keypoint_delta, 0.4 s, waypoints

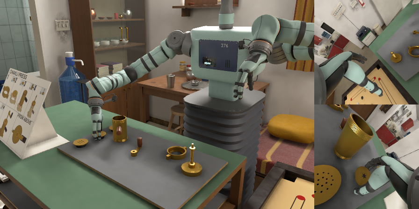R -247 465 987, 0 100 -1, 6 -1 -100, 65, tips 13 0 105, 20 78 105, 5 78 105. L 260 217 750, 0 100 0, 64 0 77, 81, tips 13 10 103, 20 -89 104, 5 -89 105. Base. Camera 494, 0 32 95, 100 1 0

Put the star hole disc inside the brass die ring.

R500500500501500488499500512t500506500i500493500m500493500 L500500500t500500500i500500500m500500500 B500500500
